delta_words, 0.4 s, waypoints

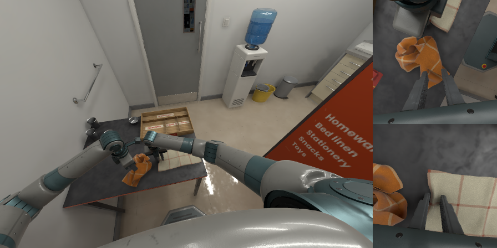R -180 820 363, 3 100 0, 98 -3 20, 24. L -294 687 261, 0 100 0, 66 0 -75, 31. Base. Head -12 50. Camera 1634, 0 77 64, 100 0 0

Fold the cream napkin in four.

R right 7 down 1 away 1 tipaway 0 close 8 L right 0 B500500500
